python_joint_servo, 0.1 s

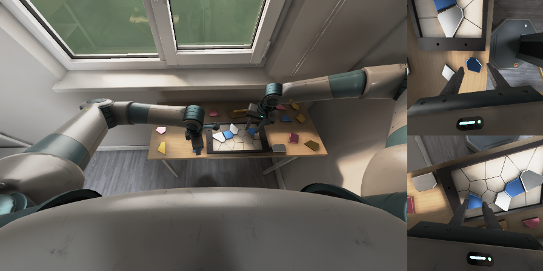R joints 87 50 -120 117 -108 62 -86, 495 -279 54, 0 0 -100, 37 93 0, 44. L joints 60 21 -92 121 -121 94 19, 403 26 45, 1 0 -100, -99 -16 -1, 69. Torso joints 794. Base. Camera 120 -3 700, 47 -1 -88, -2 -100 0
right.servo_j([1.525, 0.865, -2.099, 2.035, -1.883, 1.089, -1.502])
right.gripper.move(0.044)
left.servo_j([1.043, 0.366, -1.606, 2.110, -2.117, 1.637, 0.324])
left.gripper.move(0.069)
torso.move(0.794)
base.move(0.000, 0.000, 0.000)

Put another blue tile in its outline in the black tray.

right.servo_j([1.519, 0.864, -2.099, 2.030, -1.887, 1.083, -1.506])
right.gripper.move(0.034)
base.move(0.000, 0.000, 0.001)
